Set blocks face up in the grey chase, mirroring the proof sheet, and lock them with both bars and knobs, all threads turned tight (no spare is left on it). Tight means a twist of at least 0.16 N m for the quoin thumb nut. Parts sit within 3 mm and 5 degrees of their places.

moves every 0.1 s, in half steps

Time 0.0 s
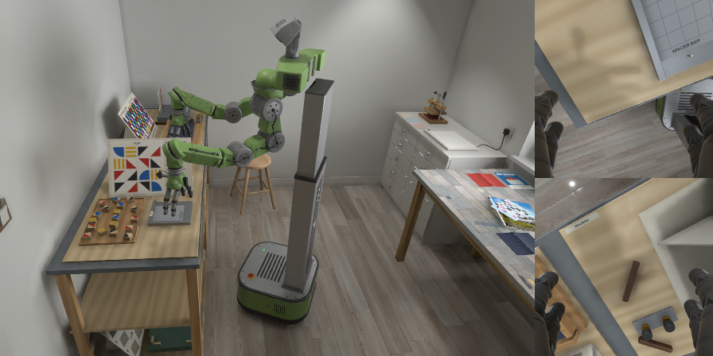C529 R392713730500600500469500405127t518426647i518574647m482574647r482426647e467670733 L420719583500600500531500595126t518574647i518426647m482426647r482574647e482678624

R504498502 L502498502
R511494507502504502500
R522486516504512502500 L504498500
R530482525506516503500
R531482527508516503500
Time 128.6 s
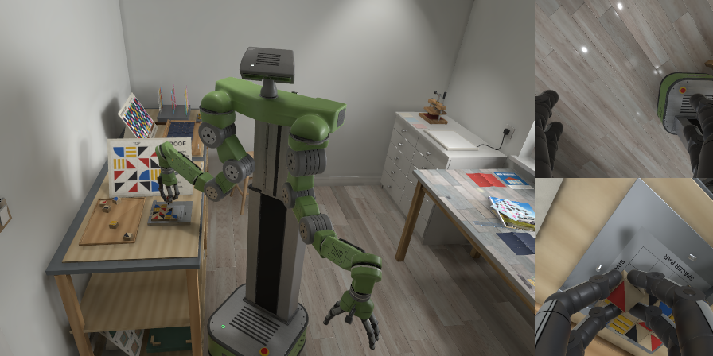C529 R399747632499600500574500433004t519491646i518511646m482512646r482491646e461705595 L580731441500600500415500553126t518574647i518426647m482426647r482574647e556690511

R533502521502482498500
R518502513500490498500
R509502507500496498500
hold
hold
hold
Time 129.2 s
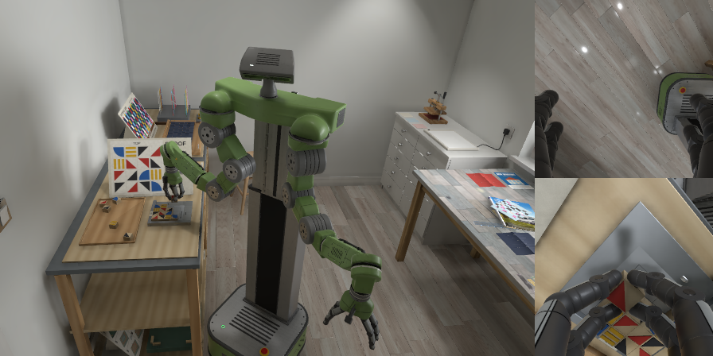C529 R402747635500600500579500438004t519491646i518511646m482512646r482491646e463704593 L580731441500600500415500553126t518574647i518426647m482426647r482574647e556690511

R498520502
R498540502
R500544502
R500538502t499506497i500490496m500489496r500511495
R500522500t500502499i500496499m500496499r500504499
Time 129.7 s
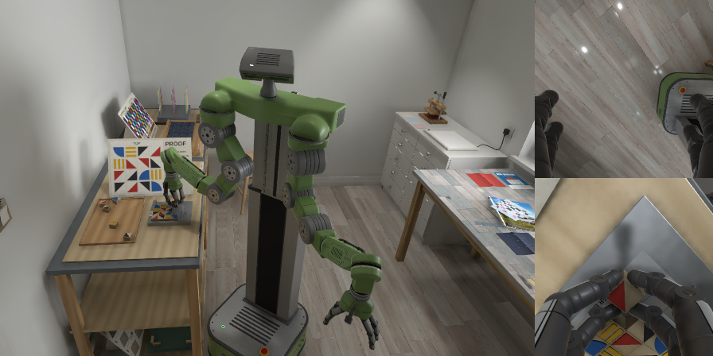C529 R402755635501600500579499438005t519491646i518511646m482512646r482491646e464708593 L580731441500600500415500553126t518574647i518426647m482426647r482574647e556690511

R500506500t500499500i500501500m500501500r500499500
Rt500499500i500501500m500501500r500499500
Rt500498500i500502500m500502500r500498500
Rt500498500i500502500m500502500r500498500
Rt500496500i500504500m500504500r500496500
Ri500504499r500496499
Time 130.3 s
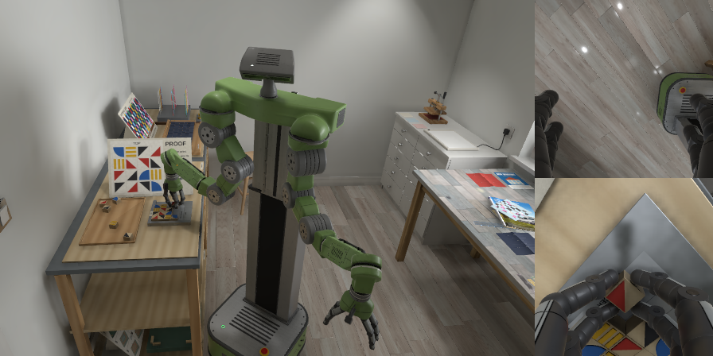C529 R402756634500600500579500438013t519487646i518515646m482515646r482487647e464709593 L580731441500600500415500553126t518574647i518426647m482426647r482574647e556690511

Rt500497500i500502500m500502500
Rm500499500r500498500
R500498502t499499500m500499500
R500482502t499499500
R503468506
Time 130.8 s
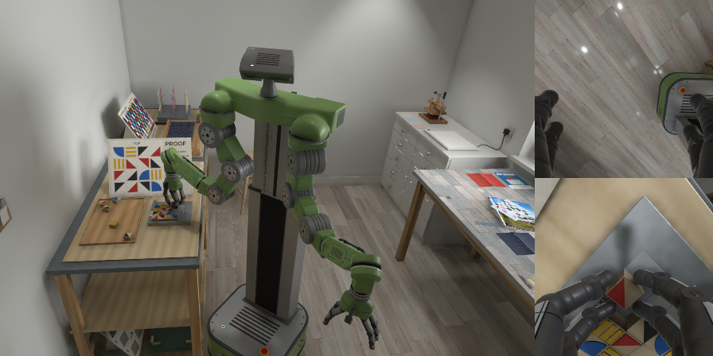C529 R402754635500600500579500438018t518484646i518517646m482516646r482483646e464708593 L580731441500600500415500553126t518574647i518426647m482426647r482574647e556690511

R513474518m500501500
R525490531
R527502534
R523510531
R511518517
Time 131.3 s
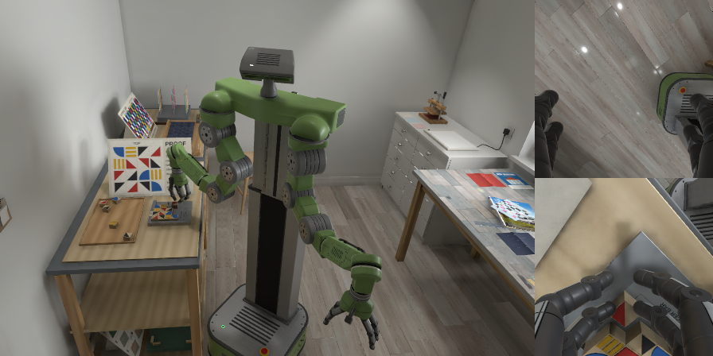C529 R408753642500600500579500438018t518483646i518517646m482517647r482483646e464707592 L580731441500600500415500553126t518574647i518426647m482426647r482574647e556690511

R498524500
R487518484
R482506474
R480500473
R480500475
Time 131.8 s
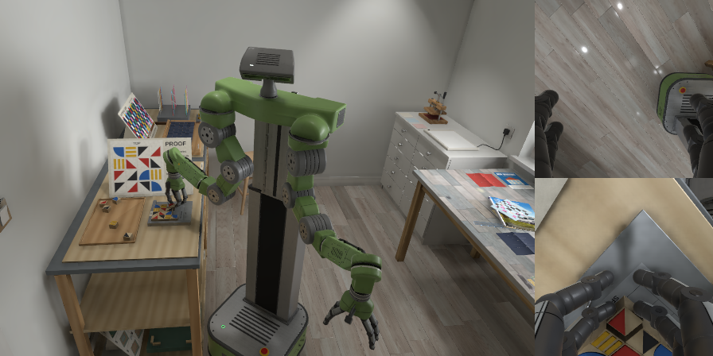C529 R404756636500600500579500438018t518483646i518517646m482517647r482483646e465708592 L580731441500600500415500553126t518574647i518426647m482426647r482574647e556690511

R488500486
hold
hold
R503490506
R505478509500498500500t500498500i500502500m500502500r500498500e498482500 Le500502500
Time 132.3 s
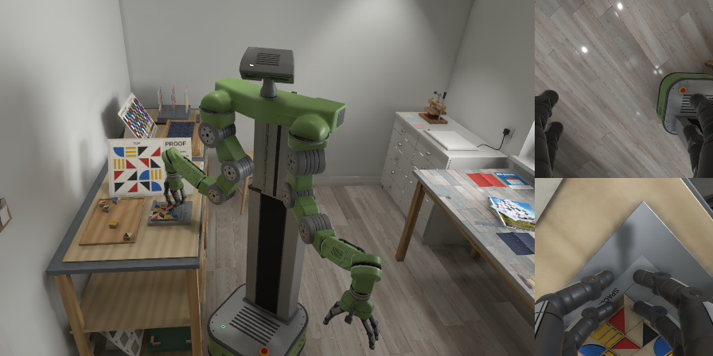C529 R403754636500600500579500438018t518483646i518517646m482517647r482483647e465708592 L580731441500600500415500553126t518574647i518426647m482426647r482574647e556690511

R491470505500494500500
R469472498500484500500
R434480492500468500500
R403490486500454500500
R383496485500446500500
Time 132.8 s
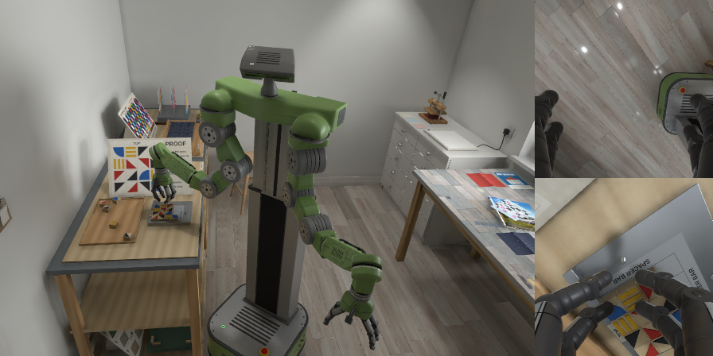C529 R387749633501600500593499462022t518481646i518519646m482519647r482481647e455704598 L580731441500600500415500553126t518574647i518426647m482426647r482574647e556690511

R374496482498444500500
R374496480498442502500
R376494480500440502500
R376494480501440504500
R376494480499442504500
